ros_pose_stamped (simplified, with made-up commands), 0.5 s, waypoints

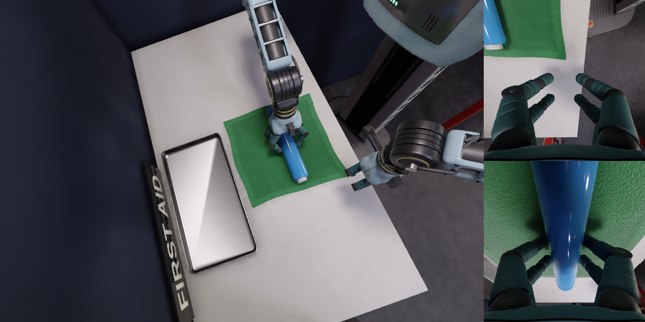R 476 28 34, 8 25 -97, -96 28 0, 40, tips 19 -27 130, 19 29 130, -19 30 131, -19 -28 131. L 392 240 99, 0 0 -100, -96 28 0, 31, tips 19 24 131, 19 -23 131, -19 -23 131, -19 24 131. Base. Camera 677 222 716, -8 -31 -95, -83 55 -11
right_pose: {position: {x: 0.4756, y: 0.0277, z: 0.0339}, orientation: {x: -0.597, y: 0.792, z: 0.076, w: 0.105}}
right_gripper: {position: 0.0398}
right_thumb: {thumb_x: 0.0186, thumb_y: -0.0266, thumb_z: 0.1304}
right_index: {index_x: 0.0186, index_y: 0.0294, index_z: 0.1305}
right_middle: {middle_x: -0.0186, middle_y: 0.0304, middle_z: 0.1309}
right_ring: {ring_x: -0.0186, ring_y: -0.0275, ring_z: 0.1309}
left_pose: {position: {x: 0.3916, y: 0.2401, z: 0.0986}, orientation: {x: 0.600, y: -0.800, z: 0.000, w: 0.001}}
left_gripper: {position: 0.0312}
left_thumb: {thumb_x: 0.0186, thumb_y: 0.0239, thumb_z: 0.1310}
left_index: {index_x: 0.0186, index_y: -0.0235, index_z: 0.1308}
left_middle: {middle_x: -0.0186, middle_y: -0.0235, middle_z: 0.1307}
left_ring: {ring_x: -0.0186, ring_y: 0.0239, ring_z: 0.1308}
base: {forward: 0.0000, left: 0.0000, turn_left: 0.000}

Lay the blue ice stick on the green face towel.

right_pose: {position: {x: 0.4748, y: 0.0271, z: 0.0247}, orientation: {x: -0.597, y: 0.791, z: 0.077, w: 0.106}}
right_gripper: {position: 0.0246}
right_thumb: {thumb_x: 0.0186, thumb_y: -0.0139, thumb_z: 0.1271}
right_index: {index_x: 0.0186, index_y: 0.0099, index_z: 0.1257}
right_middle: {middle_x: -0.0186, middle_y: 0.0096, middle_z: 0.1253}
right_ring: {ring_x: -0.0186, ring_y: -0.0073, ring_z: 0.1250}
left_pose: {position: {x: 0.3910, y: 0.2394, z: 0.0981}, orientation: {x: 0.600, y: -0.800, z: 0.000, w: 0.001}}
left_gripper: {position: 0.0320}
left_thumb: {thumb_x: 0.0186, thumb_y: 0.0243, thumb_z: 0.1305}
left_index: {index_x: 0.0186, index_y: -0.0238, index_z: 0.1308}
left_middle: {middle_x: -0.0186, middle_y: -0.0238, middle_z: 0.1308}
left_ring: {ring_x: -0.0186, ring_y: 0.0243, ring_z: 0.1309}
base: {forward: -0.0001, left: 0.0002, turn_left: 0.000}
